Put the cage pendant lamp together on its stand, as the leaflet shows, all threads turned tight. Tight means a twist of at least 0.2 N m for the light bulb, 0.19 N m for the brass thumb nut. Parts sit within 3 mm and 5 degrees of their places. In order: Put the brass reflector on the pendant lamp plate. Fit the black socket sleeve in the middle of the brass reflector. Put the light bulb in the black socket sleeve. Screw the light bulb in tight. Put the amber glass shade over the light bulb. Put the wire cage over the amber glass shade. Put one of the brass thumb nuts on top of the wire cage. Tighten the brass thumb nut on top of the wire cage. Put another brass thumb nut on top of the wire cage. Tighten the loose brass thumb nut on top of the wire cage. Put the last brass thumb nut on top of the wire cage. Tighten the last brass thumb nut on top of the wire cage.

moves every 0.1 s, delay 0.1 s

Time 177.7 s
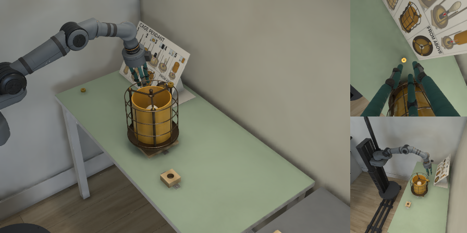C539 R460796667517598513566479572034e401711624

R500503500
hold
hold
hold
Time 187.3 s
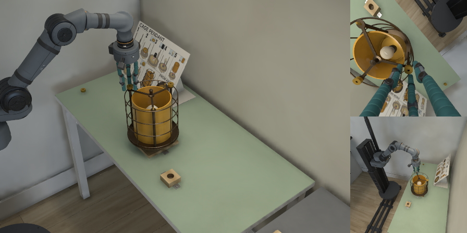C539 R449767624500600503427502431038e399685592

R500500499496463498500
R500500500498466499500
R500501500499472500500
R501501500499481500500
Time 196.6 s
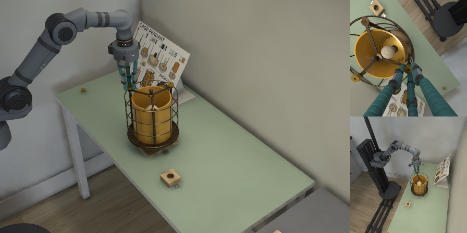C539 R449767624501600500410501457024e398685595

R500500500502560500500
R500500500502560501500
R500500500502560501500
R500500500501559500500
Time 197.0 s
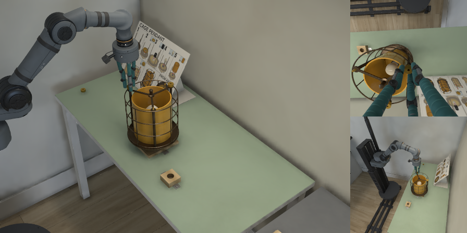C539 R449767624500600500410500544024e398684595

R500500500501559500500
R500500500501560500500
R500500500502560500500
R500500500502559500500
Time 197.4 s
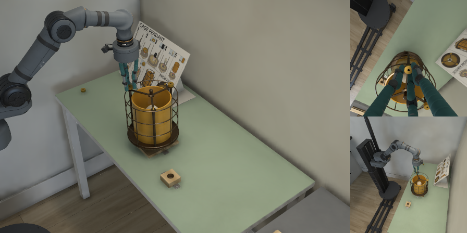C539 R449767624500600500479501598024e397684597

R500500500501560500500
R500500500501560500500
R500500500501559500500
R500500500501559501500
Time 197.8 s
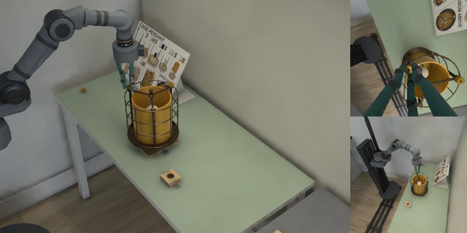C539 R449767624501600500563499578024e396684599

R500500500501560500500
R500500500501560500500
R500500500501560500500
R500500500501560500500
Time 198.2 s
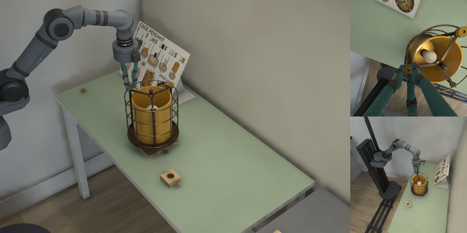C539 R449767624500600500600500499024e395685602

R500500499502559500500
R500500499502560500500
R500500499501560500500
R500500500500556500500
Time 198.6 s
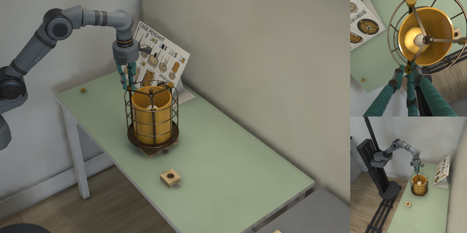C539 R449767624501600500553500415024e394686603

R500500500500535500500
hold
hold
hold
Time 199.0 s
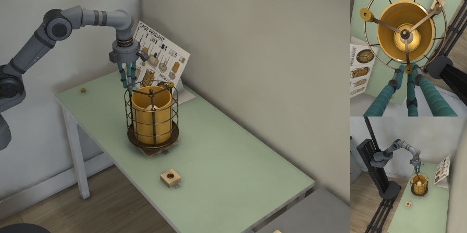C539 R449767624501600500524500403024e393686604

R500500499501500500510
R500500499501500500507
hold
R500500501
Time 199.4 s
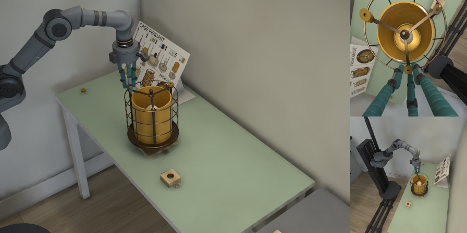C539 R449767624501600501524500403031e393686604

R500500501499487500500
R500500501499463500500
R500500500499447500500
R501500499499442500500
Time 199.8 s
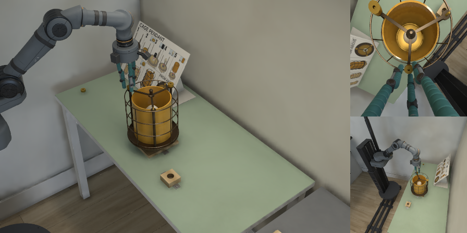C539 R449767624501600500557500418031e394685603

R500500500499441500500
R500500500500441500500
R500500500500441500500
R500500500500441499500
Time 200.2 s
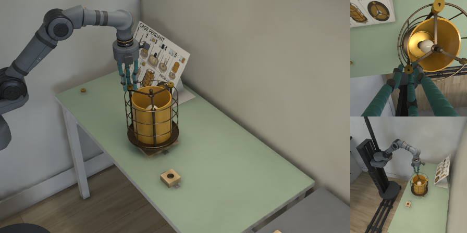C539 R449767624500600500600500492031e395684601

R500500500499441499500
R500500500499441500500
R500500500499441500500
R500500500499441500500
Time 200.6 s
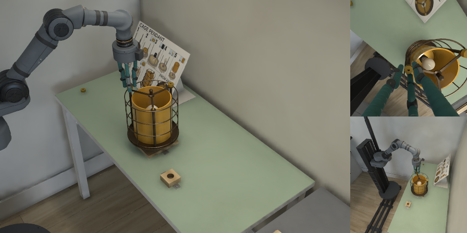C539 R449767624501600500561500580031e396684599

R500500500499442500500
R500500500500441500500
R500500500500441500500
R500500500499442500500
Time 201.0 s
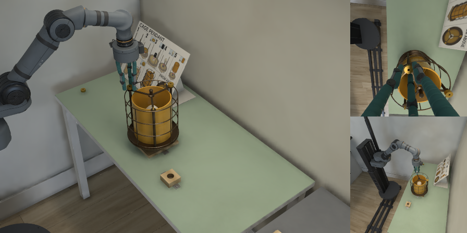C539 R449767624501600500488500599031e397684597

R500500500499441500500
R500500500499441500500
R500500500499441500500
R500500500499442500500
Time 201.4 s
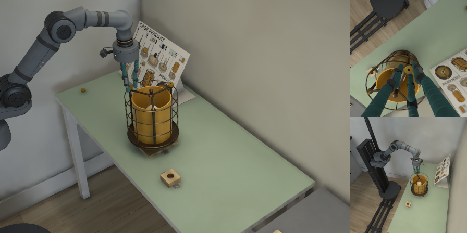C539 R449767624501600500415501553031e398684596

R500500500499442500500
R500500500500441500500
R500500500500441500500
R500500500499441499500
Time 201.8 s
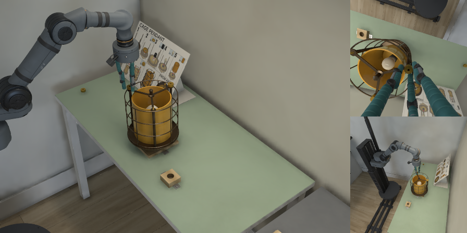C539 R449767624500600500405500469031e399685594

R500500500499441499500
R500500501499441500500
R501500500499454500487
R500500500500478500500
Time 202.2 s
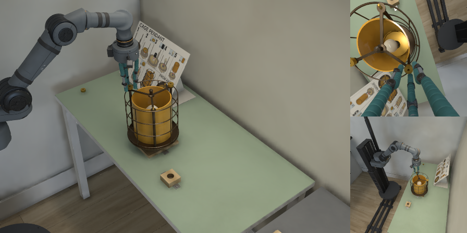C539 R449767624500600500462500407031e399686593

hold
R500500500
hold
hold
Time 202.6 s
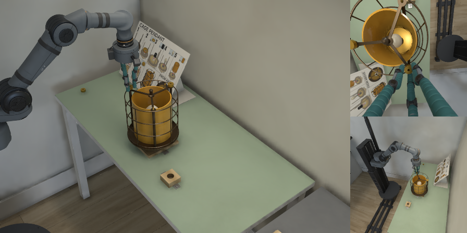C539 R449767624500600500473500404024e399686593

R500500500500513500490
R500500500500537500500
R500500500501554500500
R500500500501559500500
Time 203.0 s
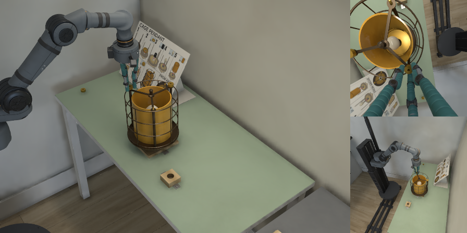C539 R449767624501600500440500420024e399685594

R500500500501559500500e500500500
R500500500501560501500
R500500500502560501500
R500500500502560500500
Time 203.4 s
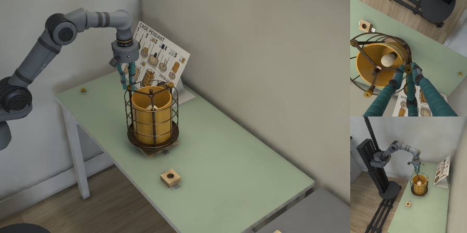C539 R449767624500600500400500497024e399685595

R500500500501559500500
R500500500501559500500
R500500500501560500500
R500500500502560500500
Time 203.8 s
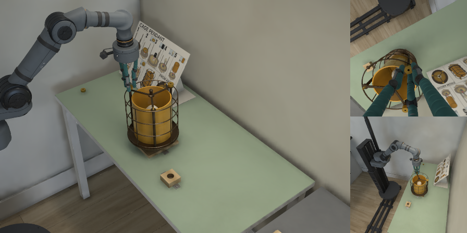C539 R449767624501600499435501576024e398684596

R500500500502560500500
R500500500501560500500
R500500500501560500500
R500500500501559500500
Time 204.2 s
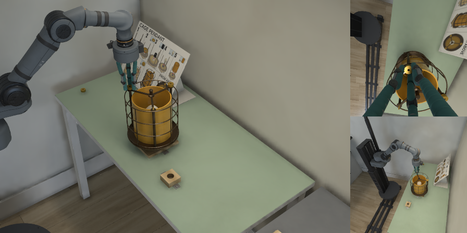C539 R449767624501600500530500595024e397684598

R500500500501559500500
R500500500502560500500
R500500500502560500500
R500500500501559500500
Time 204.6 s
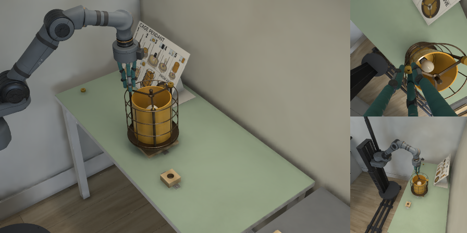C539 R449767624501600500589499546024e395684600

R501500500501560501500
R501500500501560501500
R500500500501560500500
R500500500501560500500
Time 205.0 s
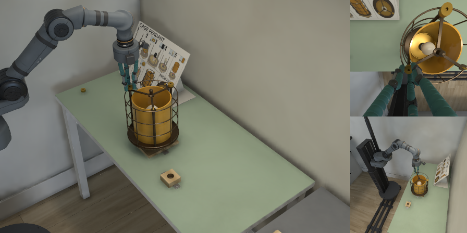C539 R449767624500600500592500460024e395685602

R500500500501560500500
R500500499501559500500
R500500499501546500500
R500500499500523500500
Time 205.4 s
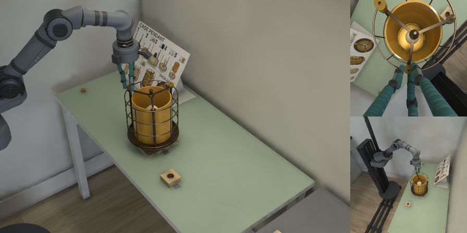C539 R449767624500600500529500404024e394686604

R500500499500506500500
hold
hold
R500500499500500500510
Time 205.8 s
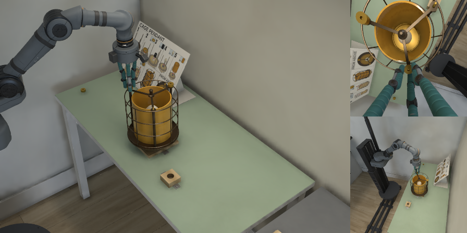C539 R449767624500600500517500401024e393686604

R500500499500500500507
hold
hold
R500500501500486500500
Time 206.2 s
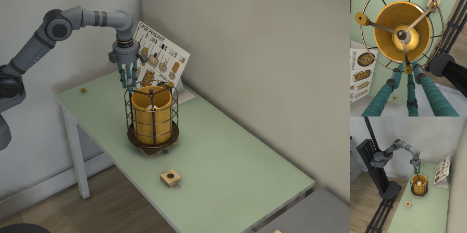C539 R449767624500600500517500401031e394686604

R500500501500463500500
R501500500499447499500
R501500500499441499500
R499500501499441500500
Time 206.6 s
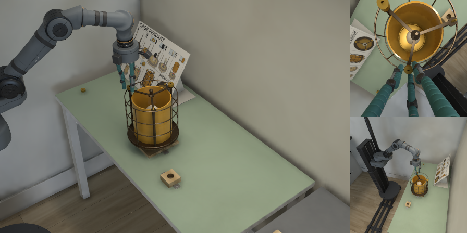C539 R449768624501600500568499427031e394685603

R500499500499441500500
R500500500499441500500
R500500500500441500500
R500500500500441500500
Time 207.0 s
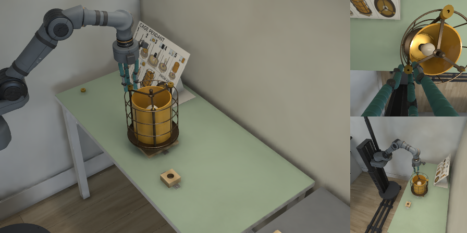C539 R449767624501600500600499507031e395684601

R500500500499442500500
R500500500499441500500
R500500500499441500500
R500500500500441500500
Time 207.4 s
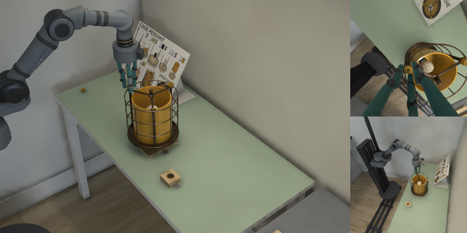C539 R449767624501600500557500582031e396684599

R500500500500442500500
R500500500499442500500
R500500500499441500500
R500500500499441500500
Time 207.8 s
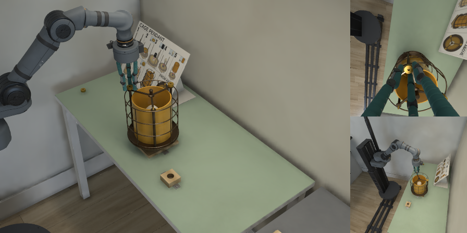C539 R449767624501600500473500596031e397684597

R500500500500441500500
R500500500500441500500
R500500500499441499500
R500500500499441499500
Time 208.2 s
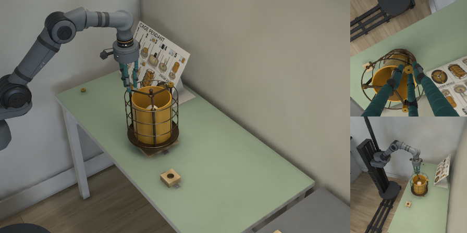C539 R449767624501600500404501530031e398684595

R499500500499441500500
R500500500499441500500
R500500500499442500500
R500500500499441500500
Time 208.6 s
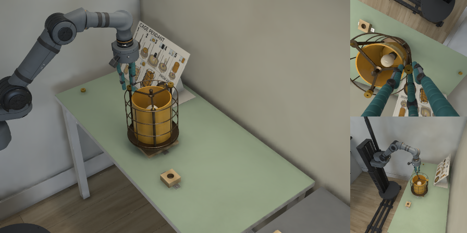C539 R449767624501600500411501454031e399685594

R500500501499441499500
R500500500499454499487
R500500500500478500500
hold
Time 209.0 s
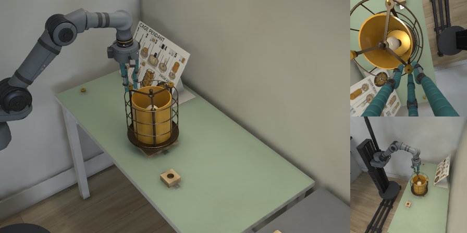C539 R449767624501600500466501406025e399686593

R500500500500500500500
hold
hold
R500500500500514500490
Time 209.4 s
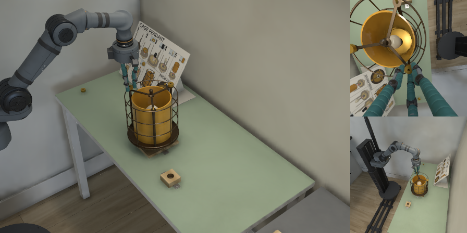C539 R449767624501600500466501406024e399686593

R500501500501537501500
R500501500501553501500
R500501500501559501500
R500500500501560501500e500500500
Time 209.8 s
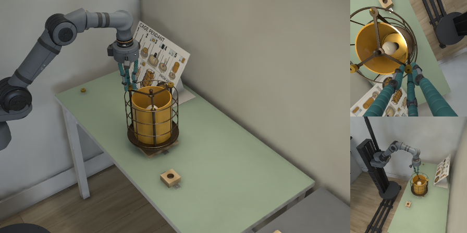C539 R449767624501600500420501440024e399685594

R500500500501560500500
R500501500502560500500
R500501500502560500500
R500501500501560501500
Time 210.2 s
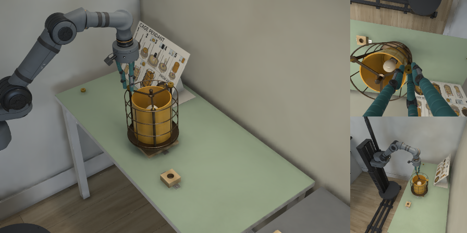C539 R449767624501600500403501525024e398684595

R500501500501559501500
R500501500501560500500
R500500500501560500500
R500500500502559500500
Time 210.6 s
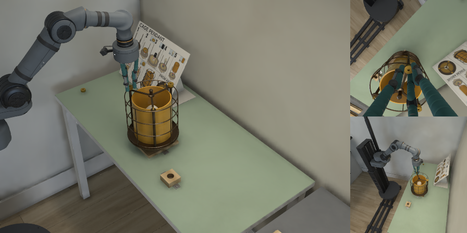C539 R449767624501600499460501592024e397684597

R500500500502559500500
R500501500501559500500
R500501500501560500500
R500501500501560500500
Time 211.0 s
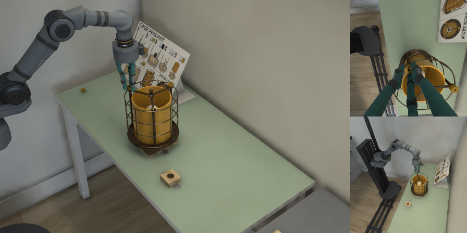C539 R449767624501600500546500589024e396684599

R500501500501559501500
R501501500502559501500
R500501500501560500500
R500501500501560500500
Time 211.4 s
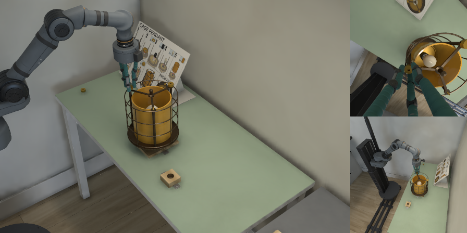C539 R449767624500600501598500519024e395684601

R500500500501559500500
R501500500501559500500
R501501500501560500500
R501500500501560500500e499501501
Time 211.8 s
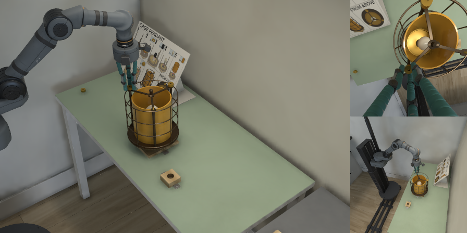C539 R449767624501600500569500427024e394686603

R500500499501559500500
R501500499501546500500
R500500499501523500500
hold
